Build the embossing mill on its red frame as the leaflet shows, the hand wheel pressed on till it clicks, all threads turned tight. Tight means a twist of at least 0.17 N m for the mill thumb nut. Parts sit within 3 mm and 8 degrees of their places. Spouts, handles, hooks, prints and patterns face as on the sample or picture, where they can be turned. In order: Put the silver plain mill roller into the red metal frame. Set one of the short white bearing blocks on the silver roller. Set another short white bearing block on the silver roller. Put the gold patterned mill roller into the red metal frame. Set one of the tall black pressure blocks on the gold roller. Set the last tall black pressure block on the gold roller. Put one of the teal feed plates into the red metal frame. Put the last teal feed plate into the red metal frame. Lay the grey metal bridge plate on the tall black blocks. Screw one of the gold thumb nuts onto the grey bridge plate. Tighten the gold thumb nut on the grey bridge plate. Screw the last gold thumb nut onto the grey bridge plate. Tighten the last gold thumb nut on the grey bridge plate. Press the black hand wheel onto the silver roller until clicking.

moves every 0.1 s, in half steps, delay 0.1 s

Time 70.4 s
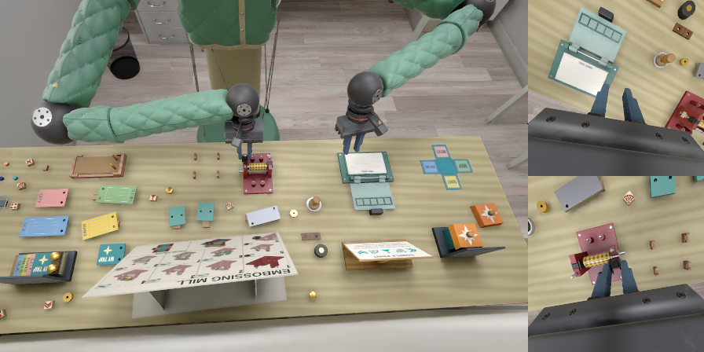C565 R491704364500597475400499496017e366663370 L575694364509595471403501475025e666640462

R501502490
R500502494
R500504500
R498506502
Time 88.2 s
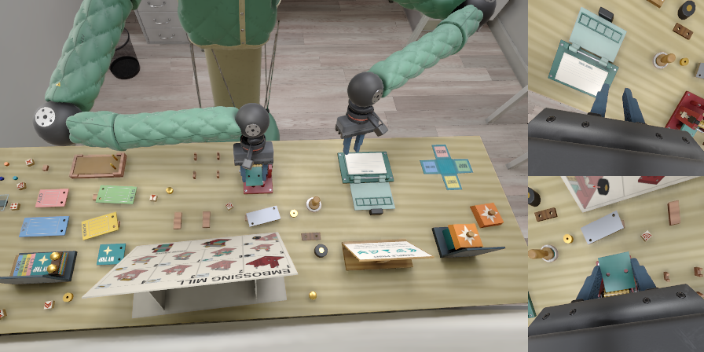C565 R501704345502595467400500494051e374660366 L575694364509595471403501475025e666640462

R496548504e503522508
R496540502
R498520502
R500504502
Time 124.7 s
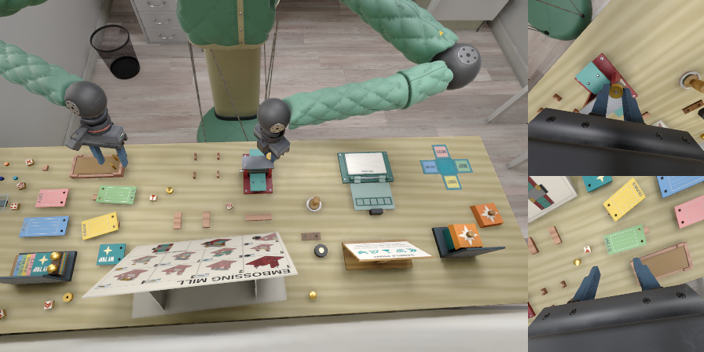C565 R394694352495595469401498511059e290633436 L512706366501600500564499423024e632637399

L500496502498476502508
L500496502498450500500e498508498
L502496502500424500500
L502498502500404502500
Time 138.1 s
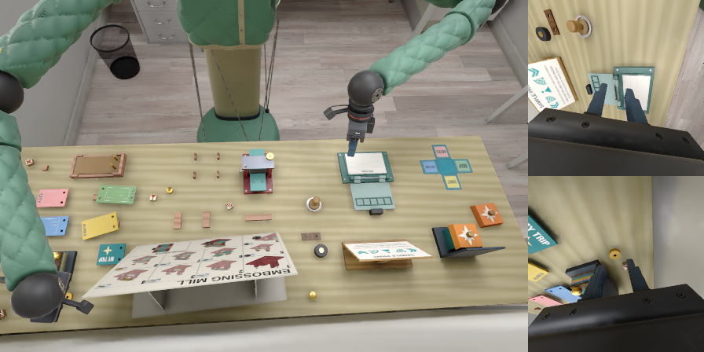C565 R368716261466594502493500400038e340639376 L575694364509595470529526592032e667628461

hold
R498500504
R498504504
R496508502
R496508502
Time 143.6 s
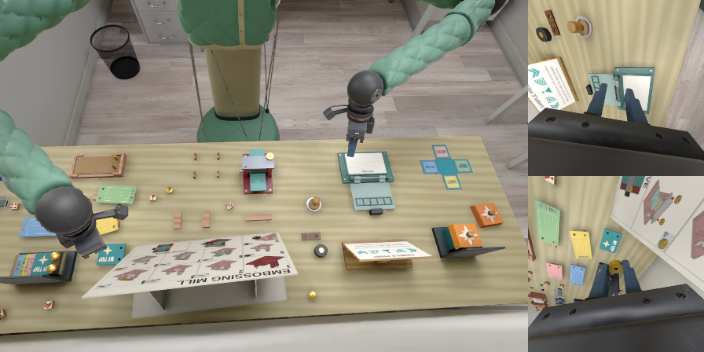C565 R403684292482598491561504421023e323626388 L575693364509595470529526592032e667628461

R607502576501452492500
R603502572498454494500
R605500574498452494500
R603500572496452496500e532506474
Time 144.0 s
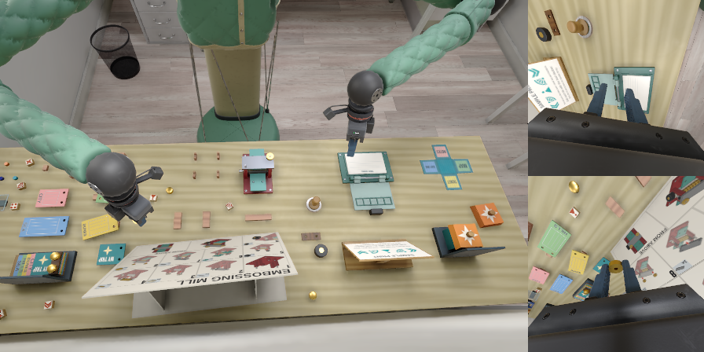C565 R426684308491599486585500448023e325628386 L575694364509595470529526592032e667628461

R603502574496452496500e534506472
R601506576494452496500e540514471
R599510573494452496500e544518469
R601516574492452497500e546520467
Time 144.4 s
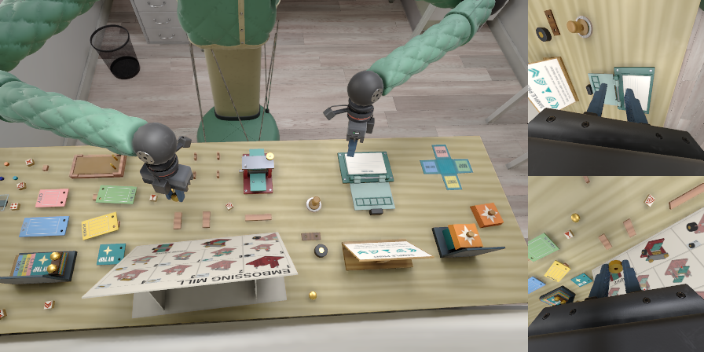C565 R449685324500598481598497481023e331629381 L575694364509595470529526592032e667628461

R597520573490454497500e555522466
R599524575490452499500e557522464
R597526575490452499500e565520463
R589524569488456499500
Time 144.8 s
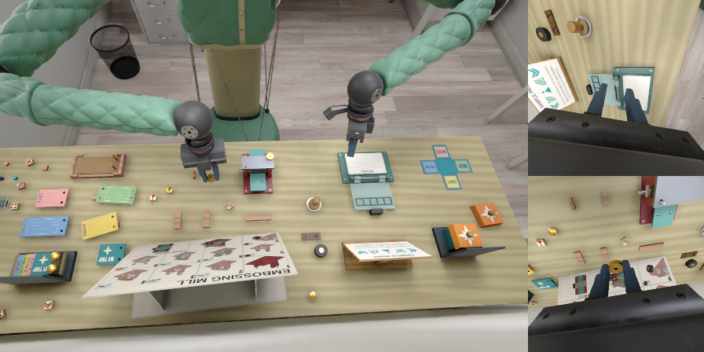C565 R471690340508597476598496518023e342633374 L575694364509595470529526592032e667628461

R581524566488458499500
R560518551492468499500
R545516539494476502500
R526520522496486500500
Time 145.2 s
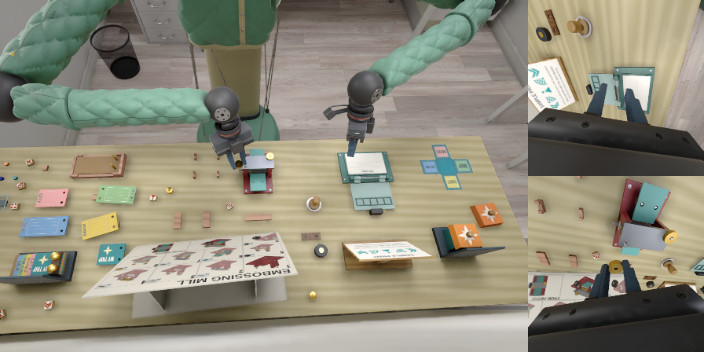C565 R487695352516595472589498545023e354636368 L575694364509595470529526592032e667628460

R511526511498494500500
R502518506
hold
hold
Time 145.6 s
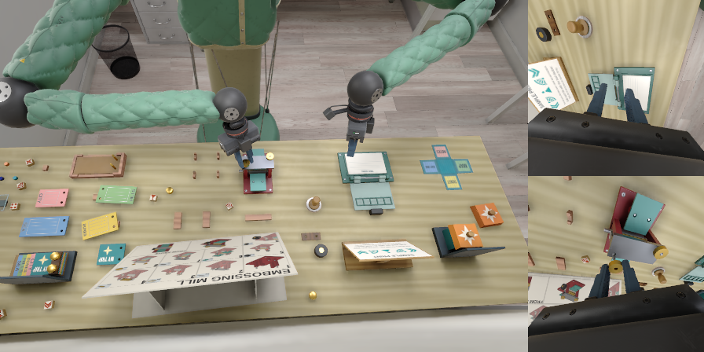C565 R493700356518594471585500553023e358639366 L575694364509595470529526592032e667628460

hold
R498498502
R496500504498498498500
R494504504
R494506502
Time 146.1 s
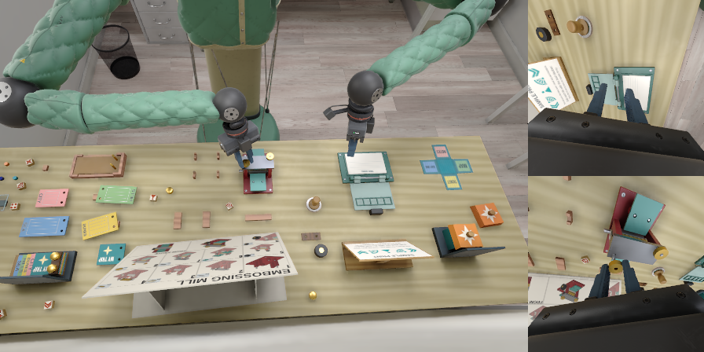C565 R493701356518594471585500553023e357639367 L575694364509595470529526592032e667628460

R498506502
R498506502
R498506502
R498508502
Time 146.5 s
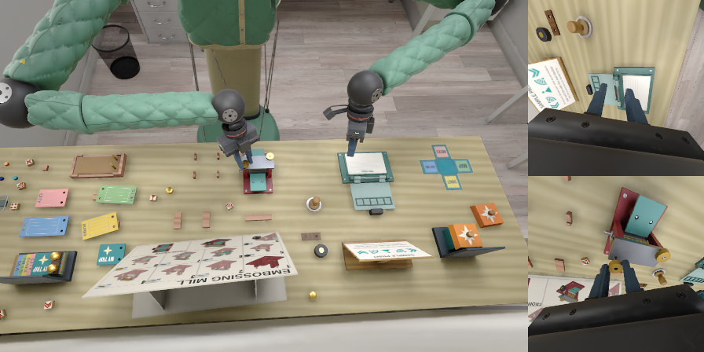C565 R492703356519594471584500554023e357640367 L575693364509595470529526592032e667628460

R498510502
R498508502
R498504502
hold
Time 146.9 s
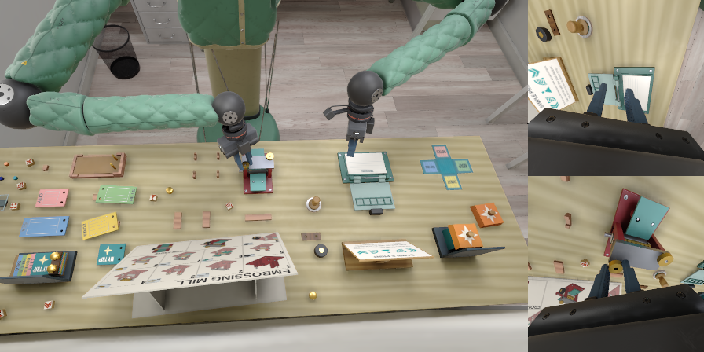C565 R492705356519594471584500554023e357642367 L575694364509595470529526592032e667628460

hold
R498498500500500500511
hold
hold
hold
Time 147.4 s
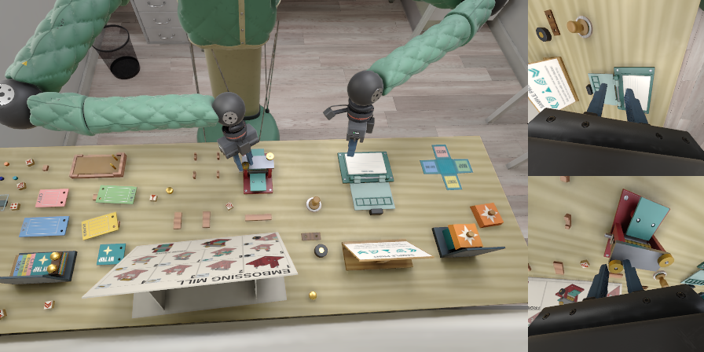C565 R492705356519594471584500554034e357642367 L575693364509595470529526592032e667628460

hold
R500496504
hold
hold
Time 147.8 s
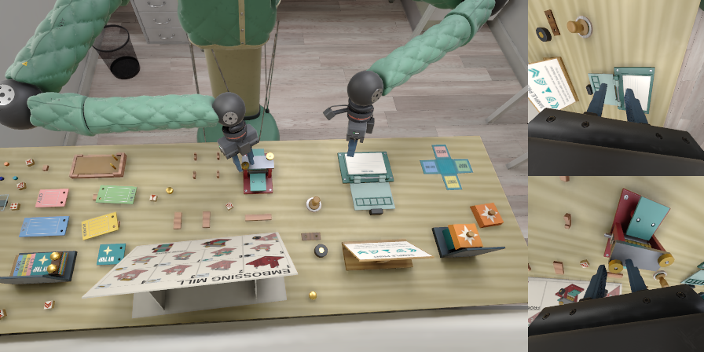C565 R492705356519594471584500554034e357642367 L575694364509595470529526592032e667628460

R498498502
R498498502504488506500
R496498504509468517500
R496498504514450525500
R498498504520436530500
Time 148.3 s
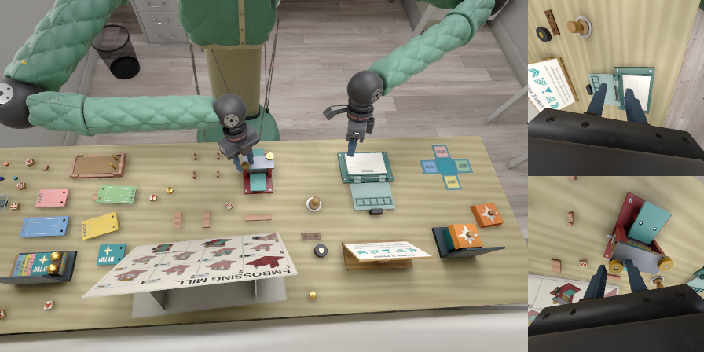C565 R492705356516596476578503563034e358639366 L575693364509595470529526592032e667628460

R498496504524430530500
R498496504522438524500
R498496504517458513500
R496496504508482505500
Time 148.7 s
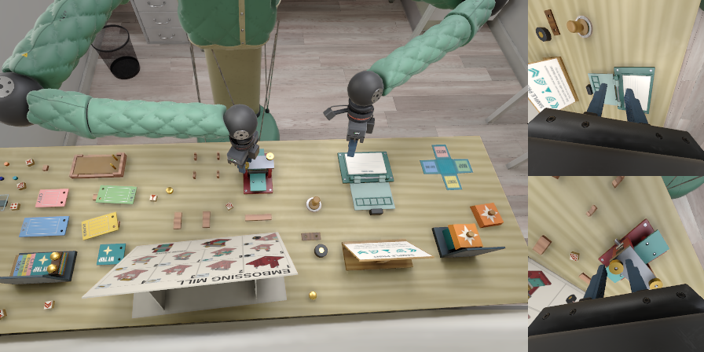C565 R492705357502600496539503592034e366630362 L575694364509595470529526592032e667628460

R496496502502496502500
hold
hold
hold
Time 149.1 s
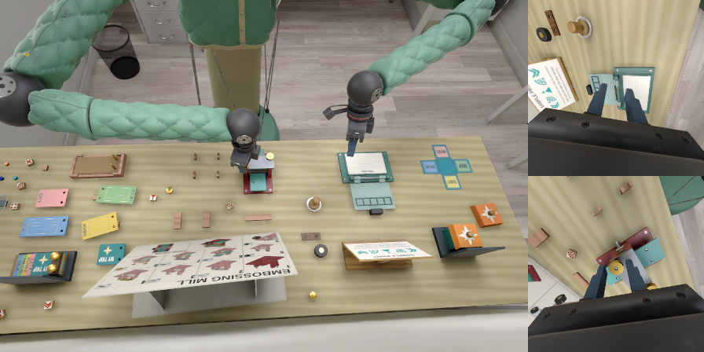C565 R492705357500600500531500595034e368629361 L575693364509595470529526592032e667628460

R498498502500510500486
R498498502500524500500
R498498502500550498500
R498498502498574498500
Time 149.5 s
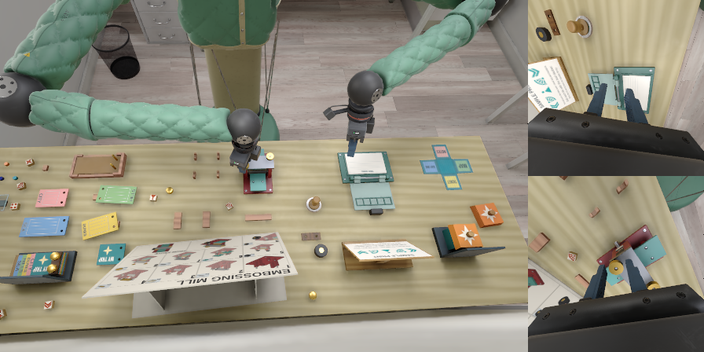C565 R492705357500600500536500593034e368630361 L575694364509595470529526592032e667628460

R498498502498590500500
R498498502500598500500
R498498502500604500494
R498498502500602500500
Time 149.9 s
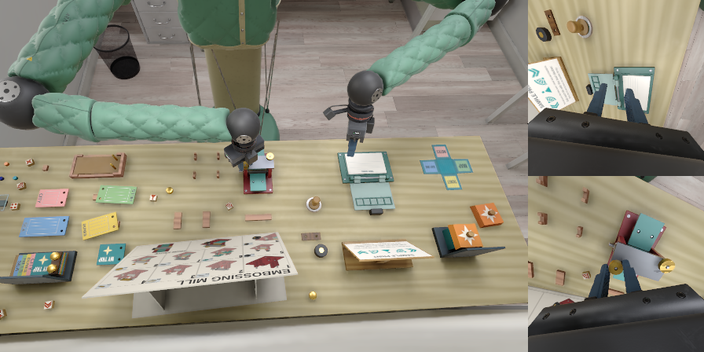C565 R492705357500600500587500549024e367634362 L575694364509595470529526592032e667628460

R498498502500602500500
R498498502500602500500
R498498502500604500500e504522502
R498498502500602500500
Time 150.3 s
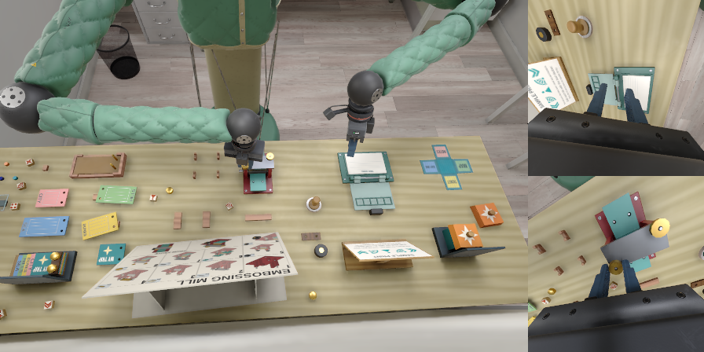C565 R492705357500600500597500474023e366639363 L575694364509595470529526592032e667628460

R498498502500602500500
R498498502500600498500
R498496502498576500500
R498496502498548500500
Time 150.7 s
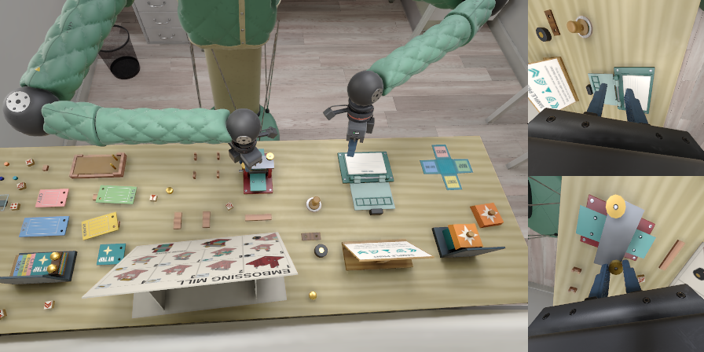C565 R492705357500600500551500414023e366644364 L575694364509595470529526592032e667628460

R498496502500534500500
R498496502500534500500
R498496502500534500500
R498496502500534500500
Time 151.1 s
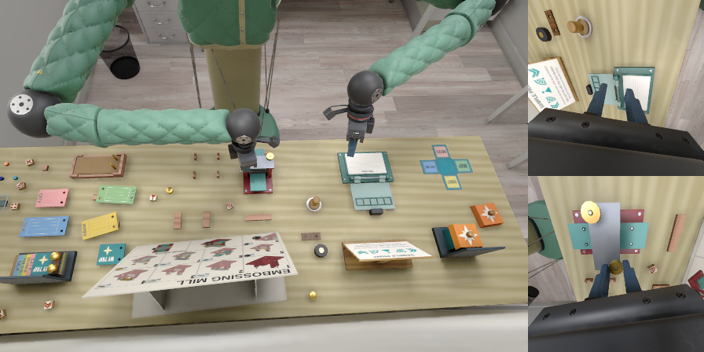C565 R492705357500600500521500402023e366647365 L575694364509595470529526592032e667628460

R498496502500534500500
R498496502500534500500
R498496502500534500500
R498496502500534500500
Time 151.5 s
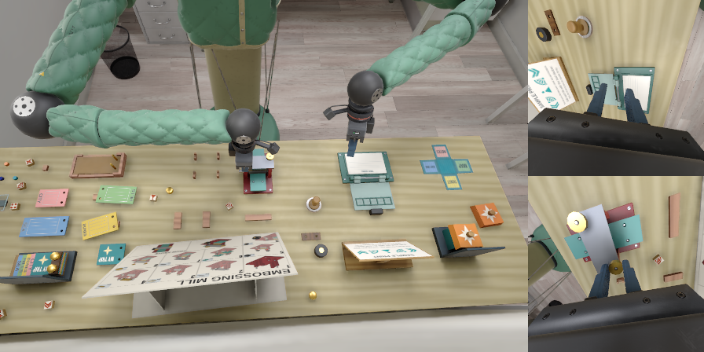C565 R492705357500600500499500400023e366649365 L575694364509595470529526592032e667628460

R498496502500534500500
R498496502500534500500
R498496502500534500500
R498496502500534500500e506506498
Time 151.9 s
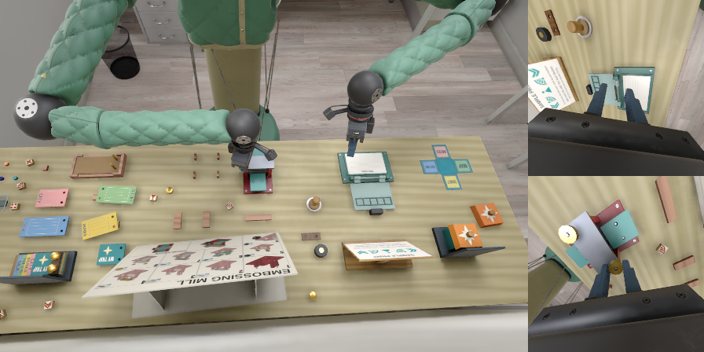C565 R492705357500600500470500405023e366651366 L575694364509595470529526592032e667628460

R498496502500532500500
R498496502500534500500
R498496502500534500500
R498496502500538500500
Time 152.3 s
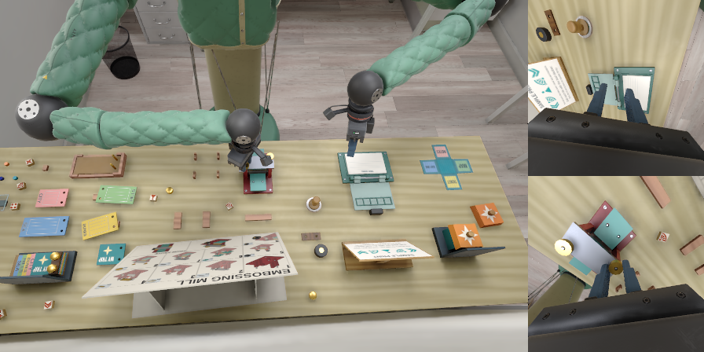C565 R492705357500600500446500416023e366652366 L575694364509595470529526592032e667628460

R498496502500562500500
R498496502500588500500
R498496502500600500500
R498496502498602500500
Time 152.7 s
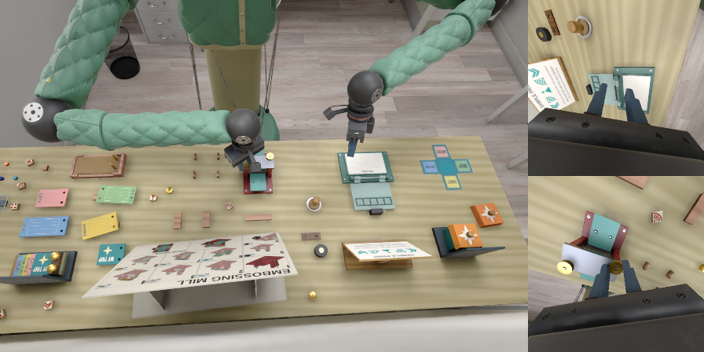C565 R492705357500600500414500449023e366657367 L575694364509595470529526592032e667628460

R498496502498602500500
R498498502500460500500
hold
hold
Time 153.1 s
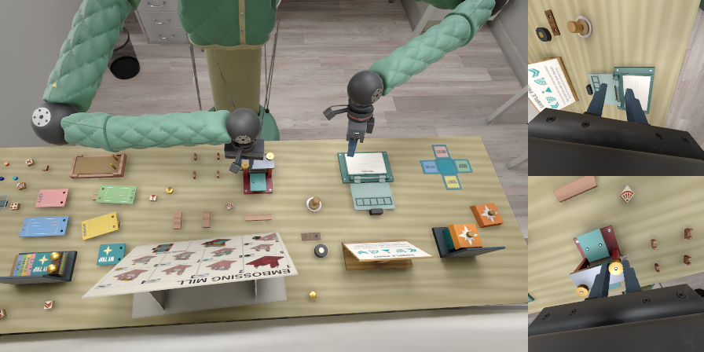C565 R492705357500600500400500493023e367661368 L575693364509595470529526592032e667628460

hold
hold
R498498502500508500490
R498498502500518500500
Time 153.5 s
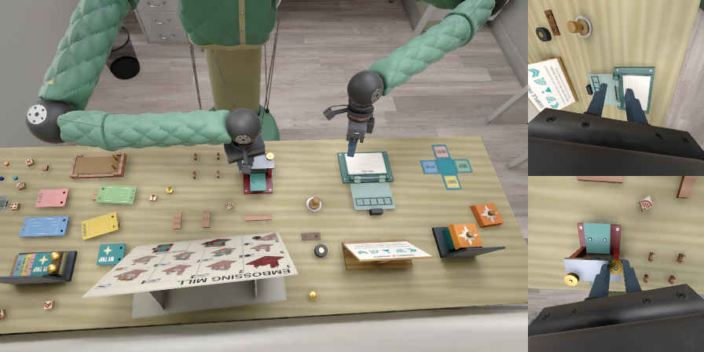C565 R492705357500600500405500469023e367659368 L575694364509595470529526592032e667628460

R498498502500524500500
R498498502500524500500
R498498502500522500500
R498498502500522500500
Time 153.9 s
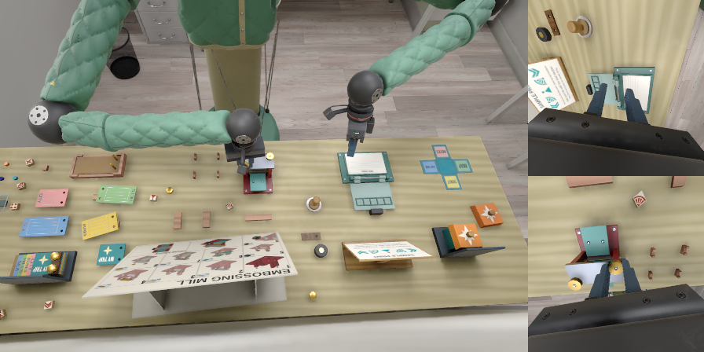C565 R492705357500600500401500484023e367660368 L575694364509595470529526592032e667628460

R498498502500522500500
R498498502500522500500
R498498502500524500500
R498496502500524500500
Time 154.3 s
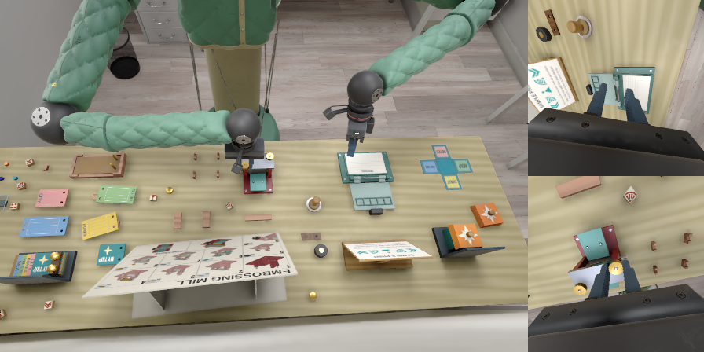C565 R492705357500600500400500501023e367662369 L575694364509595470529526592032e667628460

R498496502500524500500
R498496502500522500500
R498496502500522500500
R498496502500522500500
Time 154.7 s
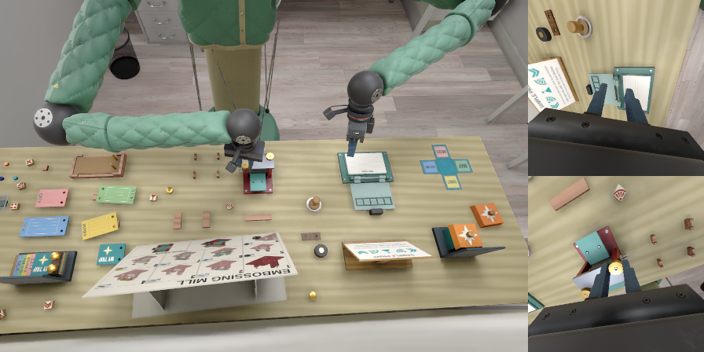C565 R492705357500600500401500517023e367664369 L575694364509595470529526592032e667628460

R498496502500524500500
R498496502500522500500
R498496502500522500500
R498496502500524500500
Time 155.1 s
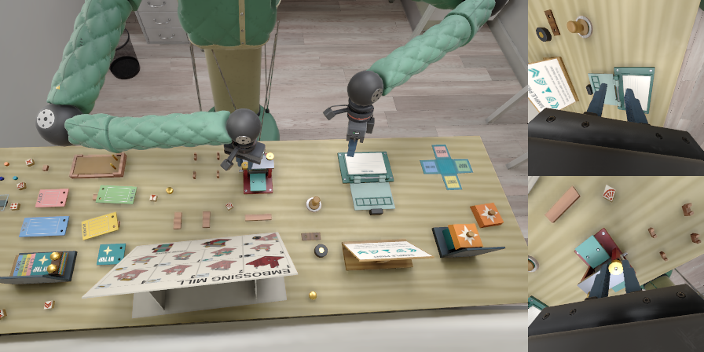C565 R492705357500600500406499534023e368666370 L575694364509595470529526592032e667628460

R498496502500522500500
R498496502500522500500
R498496502500522500500
R498496502500522500500
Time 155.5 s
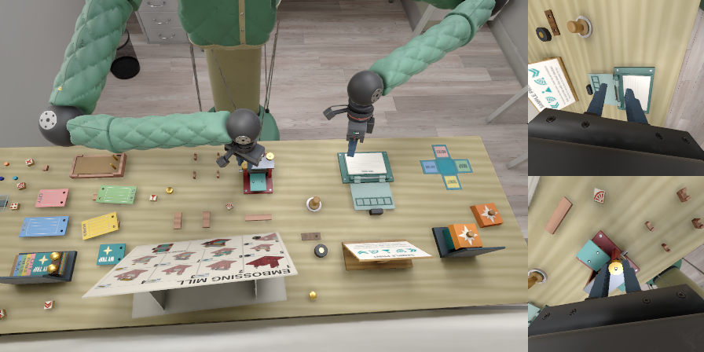C565 R492705357500600500414499551023e368668371 L575694364509595470529526592032e667628460

R498496502500524500500
R498496502500522500500
R498496502500512500500
hold
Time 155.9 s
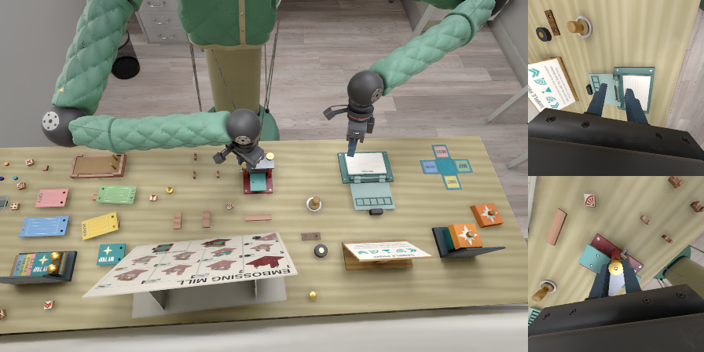C565 R492705357500600500424499565023e368670371 L575694364509595470529526592032e667628460

hold
R498496502500490500510e502492494
R498496502500476500509e503486492
R498496502500450500500
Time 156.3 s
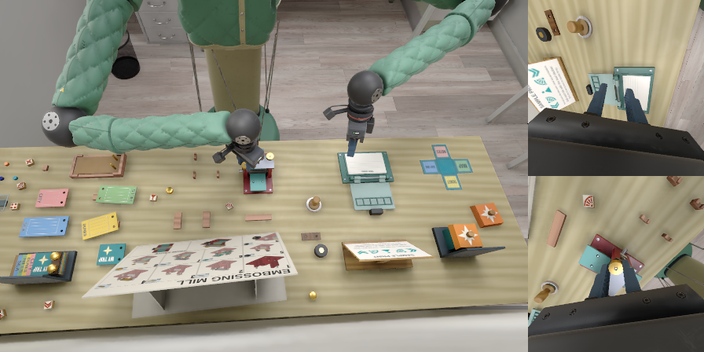C565 R492705357500600500423500564023e368669371 L575694364509595470529526592032e667628460

R498498502500424500500
R498498502500406498500
R498498502500396498500
R498496502500392500500
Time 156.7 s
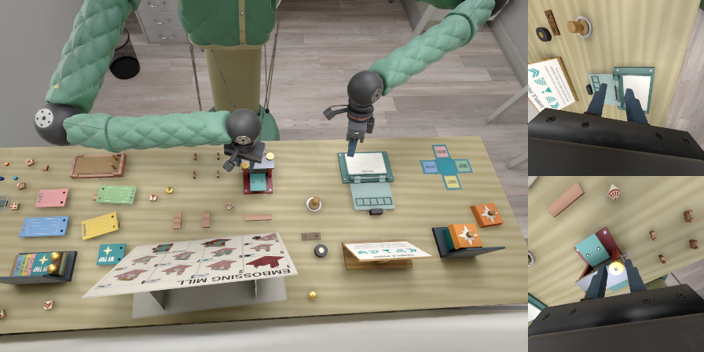C565 R492705357500600500401500517032e367664369 L575694364509595470529526592032e667628460

R498496504500390500500
R498496502500390500500
R498498502500390500500
R500496502500390498500
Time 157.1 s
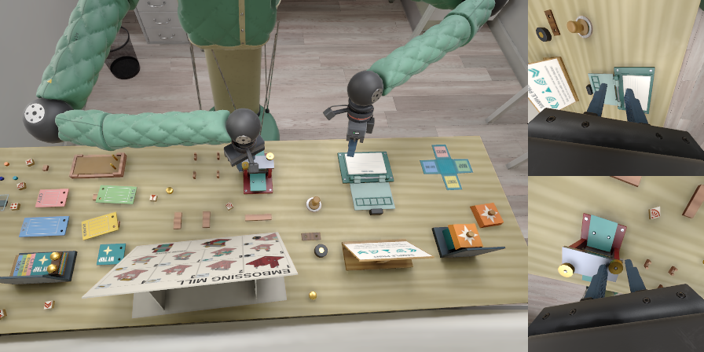C565 R492705357499600500421500439032e367656367 L575694364509595470529526592032e667628460

R500498502500392498500e503468490
R498496502500392500500
R498496502500394500500
R498498502500390500500
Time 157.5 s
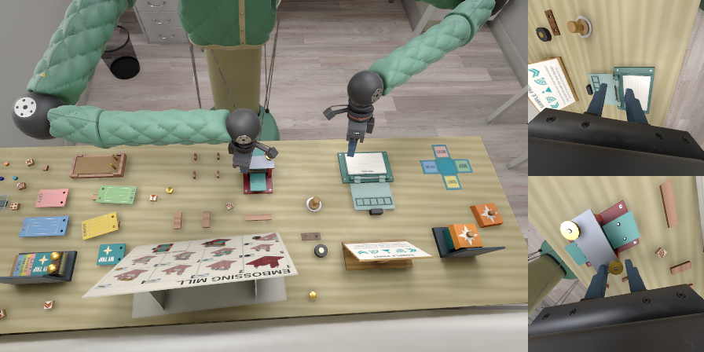C565 R492705357500600500491500400032e366649365 L575693364509595470529526592032e667628460

R498498502502390500500
R498496502502388500500
R498496502500390498500
R498498502500392498500
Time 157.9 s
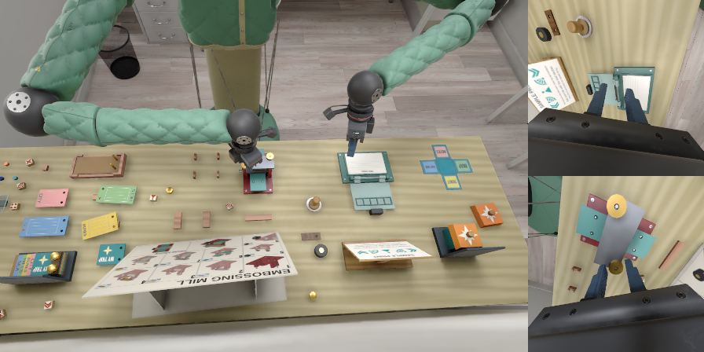C565 R492705357499600500568501427032e366643363 L575694364509595470529526592032e667628460

R498498502500390500500
R500496502500388500500
R498496502500392500500e509474493
R498496502500392500500
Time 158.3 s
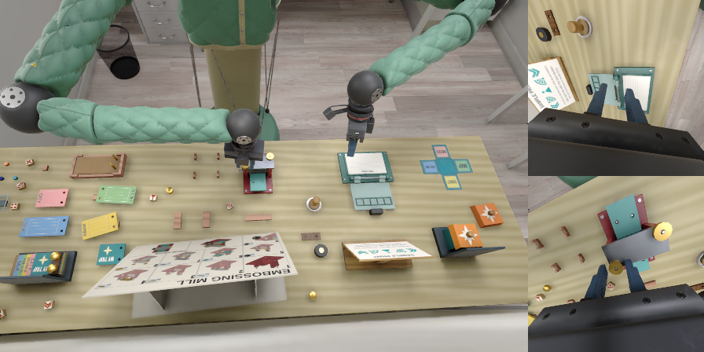C565 R492705357500600500600500501032e367638362 L575693364509595470529526592032e667628460

R498498504500390500500
R498498502500390500500
R498498502500398500500
R498496502500436500500
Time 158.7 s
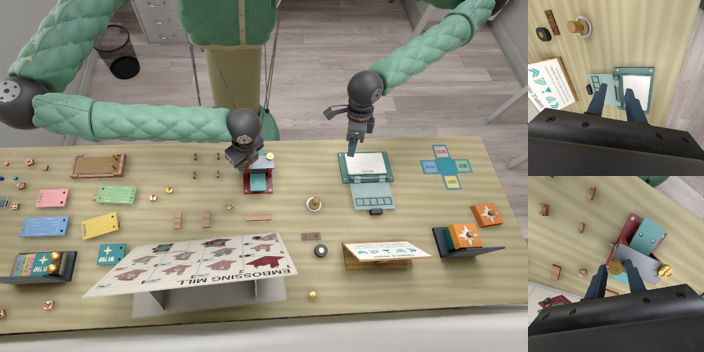C565 R492705357500600500567500574032e367632362 L575694364509595470529526592032e667628460

hold
R498496502500498500500
R498498502
R498498502500502500488
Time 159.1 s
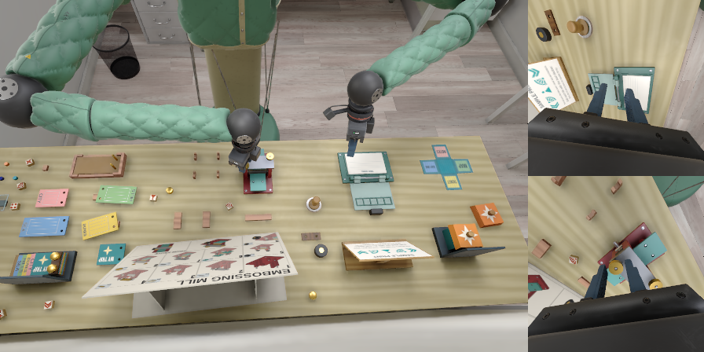C565 R492705357500600500544500590032e367631361 L575694364509595470529526592032e667628460

R498498502500510500500
R498498502500522500500
R498498502500550500500
R498498502500576500500
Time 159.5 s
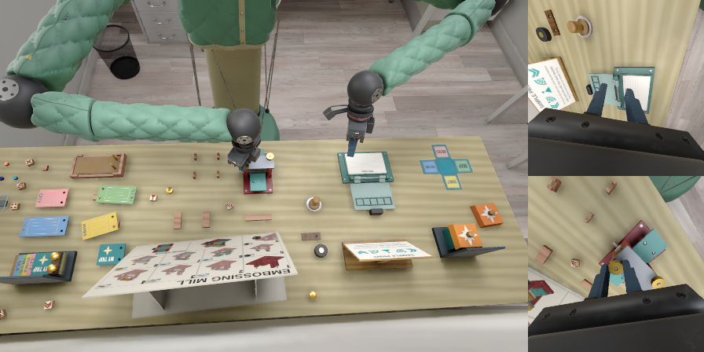C565 R492705357499600500555500583024e367632361 L575694364509595470529526592032e667628460

R498498502498594500494
R498496502498604500500e506518500
R498496502500606500500
R498496502500608500500
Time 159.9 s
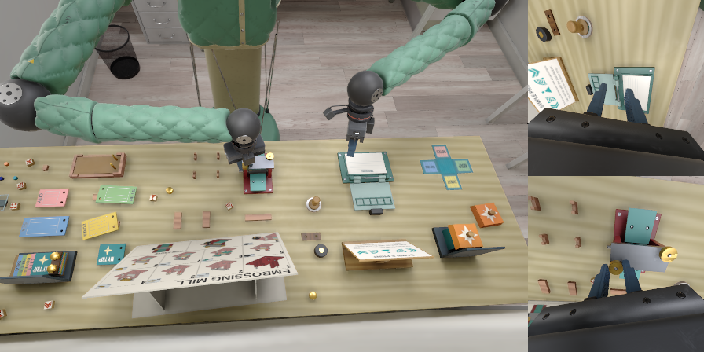C565 R492705357500600500597500526024e367635362 L575694364509595470529526592032e667628460

R498496502500608500500
R498496502498602500500
R498496502498578500500
R498496502500552500500
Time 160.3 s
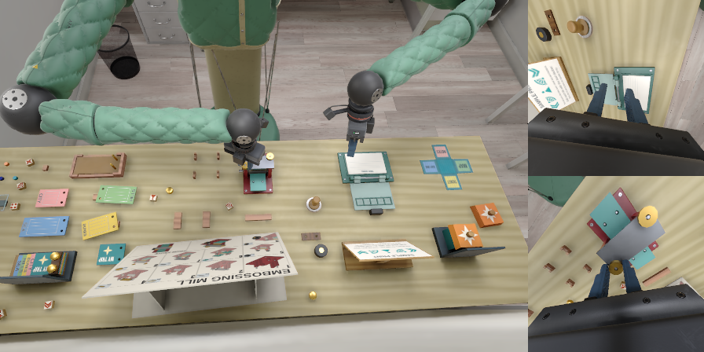C565 R492705357500600500587500450024e366640363 L575693364509595470529526592032e667629460

R498496502500538500500
R498496502500536500500
R498496502500536500500
R498496502500536500500
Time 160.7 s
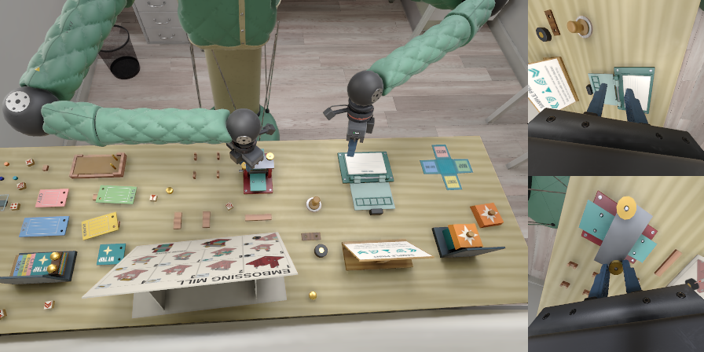C565 R492705357500600500568500426024e366643364 L575693364509595470529526592032e667629460

R498496502500534500500
R496496502500534500500
R496496502500536500500
R496496502500536500500
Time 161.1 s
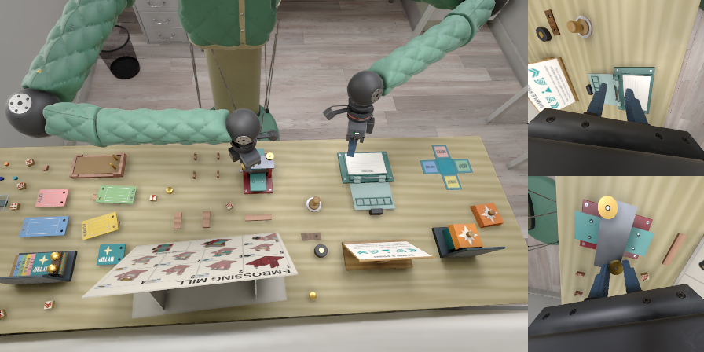C565 R492705357500600500546500411024e366645364 L575694364509595470529526592032e667629460

R498496502500536502500e506506498
R498496502500536502500
R498496502500536500500
R496496502500536500500
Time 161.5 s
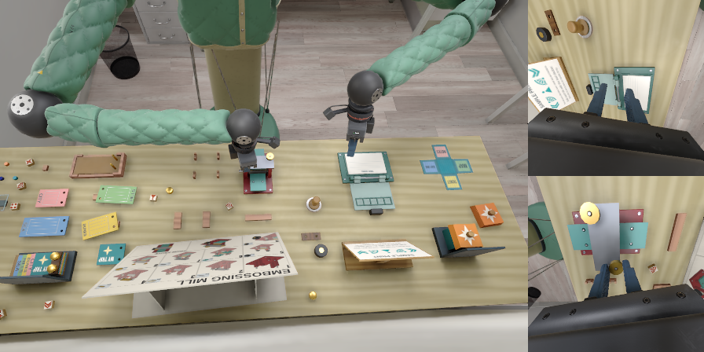C565 R492705357500600500520500402024e366647364 L575693364509595470529526592032e667628460

R496496502500534500500
R496496502500534500500
R498496502500536500500
R498496502500536502500
